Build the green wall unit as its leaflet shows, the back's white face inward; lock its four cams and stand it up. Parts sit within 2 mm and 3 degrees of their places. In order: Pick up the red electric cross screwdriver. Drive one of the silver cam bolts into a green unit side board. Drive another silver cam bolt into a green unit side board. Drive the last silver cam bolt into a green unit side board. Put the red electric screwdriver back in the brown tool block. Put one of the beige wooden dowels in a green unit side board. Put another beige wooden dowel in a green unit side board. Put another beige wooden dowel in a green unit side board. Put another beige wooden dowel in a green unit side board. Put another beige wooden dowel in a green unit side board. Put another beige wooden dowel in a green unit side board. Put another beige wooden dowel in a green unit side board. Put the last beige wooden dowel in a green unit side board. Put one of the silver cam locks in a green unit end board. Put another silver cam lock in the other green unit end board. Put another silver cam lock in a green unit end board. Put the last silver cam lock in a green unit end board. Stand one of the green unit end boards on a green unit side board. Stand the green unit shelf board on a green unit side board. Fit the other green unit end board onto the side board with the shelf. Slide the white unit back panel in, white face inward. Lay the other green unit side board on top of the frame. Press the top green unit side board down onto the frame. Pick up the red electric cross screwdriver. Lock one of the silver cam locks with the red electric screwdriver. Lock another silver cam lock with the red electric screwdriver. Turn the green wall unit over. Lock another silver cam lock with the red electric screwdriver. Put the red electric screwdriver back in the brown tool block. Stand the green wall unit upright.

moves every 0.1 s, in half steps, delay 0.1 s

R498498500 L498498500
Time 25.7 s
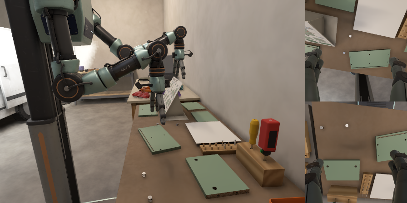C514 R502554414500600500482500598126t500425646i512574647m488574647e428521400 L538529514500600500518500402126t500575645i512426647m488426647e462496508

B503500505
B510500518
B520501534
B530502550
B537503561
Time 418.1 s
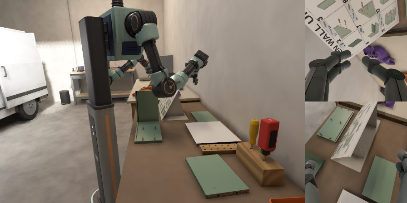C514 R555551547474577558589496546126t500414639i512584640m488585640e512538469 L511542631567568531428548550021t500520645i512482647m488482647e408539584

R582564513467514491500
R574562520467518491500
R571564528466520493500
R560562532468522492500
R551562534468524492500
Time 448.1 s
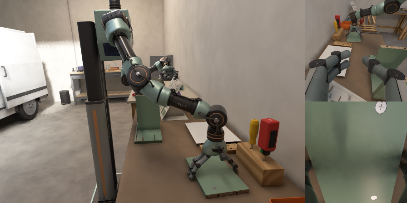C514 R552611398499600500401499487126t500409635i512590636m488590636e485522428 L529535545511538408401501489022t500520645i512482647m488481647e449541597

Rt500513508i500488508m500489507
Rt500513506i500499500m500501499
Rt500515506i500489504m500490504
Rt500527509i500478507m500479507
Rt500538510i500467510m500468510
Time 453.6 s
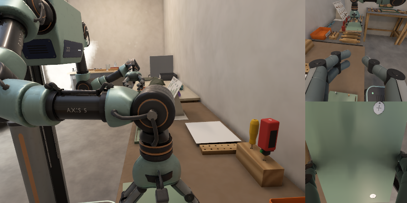C514 R498578323499600500401499487126t500417641i512580642m488580642e420512336 L475535469511537408401500488022t500520645i512482647m488481647e394541521

hold
hold
hold
R499494510500496498500 L485498530498490498500
R497494514502492496500 L471494551498482498500
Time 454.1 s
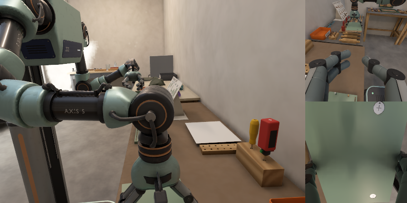C514 R498578322500600500401499487126t500417641i512580642m488580642e420512336 L475535469512537408401501488022t500520645i512482647m488481647e393541521

R494492521503490494500 L461492560498480498500
R494492523503490494500 L461492560498480498500
R498494522503490494500 L465494558498478500500
R501494528503484492500 L471494551500480500500
R500494538505478487500 L474494545500484500500
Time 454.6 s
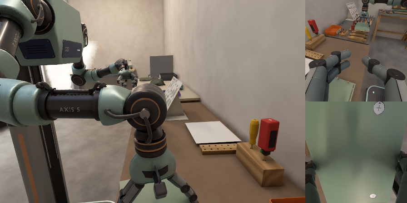C514 R498578327505600503403505478126t500417641i512580642m488580642e417512335 L466534484529537412405501469022t500520645i512482647m488481647e375529554

R499494550506474483500 L481494532500488500500
R497492557508470481500
R496492561508468481500
R496492559508470481500 L498500500
R498492560510468481500 L498500500500500500500
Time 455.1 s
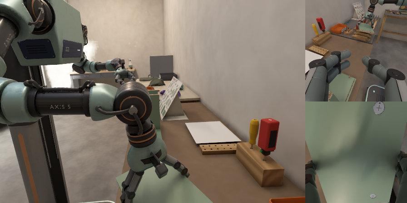C514 R498577342518598511414522454126t500417641i512580642m488580642e409510332 L464533489535537414407501463022t500520645i512482647m488481647e371510573

R498492560510468479500
R496492561508470479500
R496492561508470479500
R496490559508470479500
R494492561508470479500
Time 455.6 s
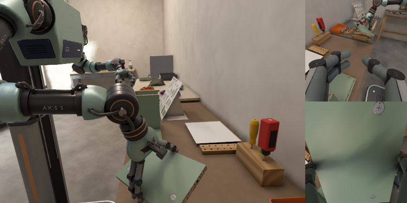C514 R499576358531592526436540434126t500417641i512580642m488580642e403509331 L464533489535537414407501463022t500520645i512482647m488481647e371511573

R494492561508470477500
R494492561510470477500
R494490561510472477500
R494490561508472477500
R494492561508472475500
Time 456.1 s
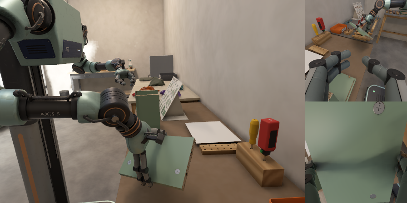C514 R498575374540582542466556424126t500417641i512581642m488580642e398512333 L464533489535537414407501463022t500520645i512482647m488481647e371511573

R492492561508472475500
R492492561508472475500
R492492561508472475500
R492492561507474473500
R492490559508476475500
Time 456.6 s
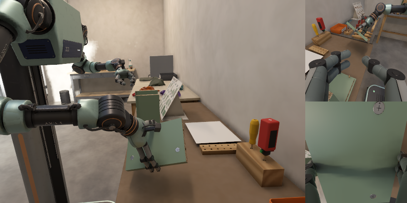C514 R497573391545569558500564423126t500417641i512581642m488580642e394519341 L464533489535537414407501463022t500520645i512482647m488481647e371511573

R491490557508476475500
R492492559507474473500
R490492559507474473500
R490490561507474473500
R492492561507474473500
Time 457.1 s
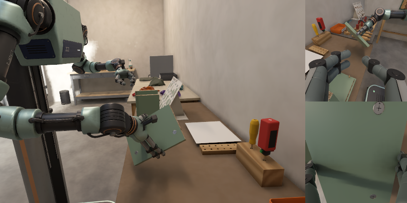C514 R496571407545553572533565431126t500417641i512581642m488580642e392528352 L464533489535537414407501463022t500520645i512482647m488481647e371511573

R492492561509476473500
R492490561509476473500
R490492559507476471500
R490492559507476471500
R490492559509476473500
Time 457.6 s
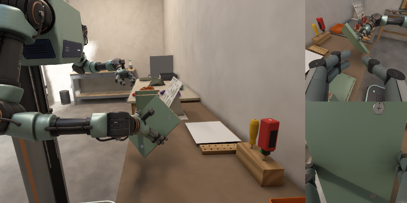C514 R494570424539537584563556446126t500417641i512581642m488580642e393535365 L464533490535537414407501463022t500520645i512482647m488481647e371511573

R492492559509476471500
R492492559509476471500
R492492561509476471500
R490492559509478471500
R490492559509478471500
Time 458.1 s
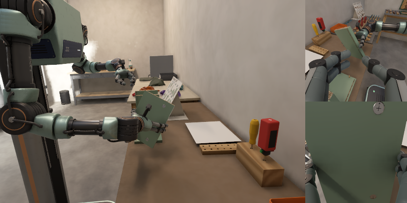C514 R492568441527521594586540467126t500417641i512580642m488580642e398540380 L464533490535537414407501463022t500520645i512482647m488481647e371511573

R490494559509476471500
R492494559509478473500
R492494559509478473500 L498498500
R492496559509478473500
R491496557510478475500
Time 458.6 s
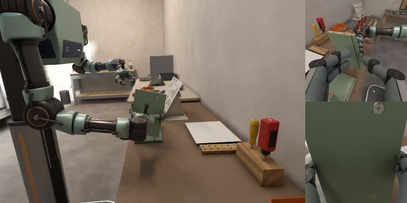C514 R490567457510507599598517489126t500417641i512580642m488580642e406541393 L464533490535537414407501463022t500520645i512482647m488481647e371511573

R491498551510482477500
R492502539506486481500
R492502525505490487500
R497500510
R498498500
